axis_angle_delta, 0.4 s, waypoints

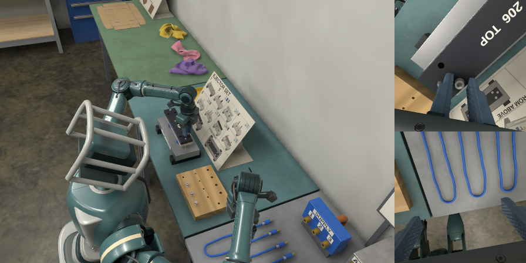R 384 -251 247, 0 0 -100, 0 -100 0, 110. L 432 298 148, 0 0 -100, 87 49 0, 20. Base. Camera 15 -673 1140, 32 66 -68, 92 -39 5

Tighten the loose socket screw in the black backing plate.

left position: 0.0 0.0 0.1; rotation: -0.04 -0.31 0.95 0.2; gripper: 0.0
base: 0.0 0.0 0.0
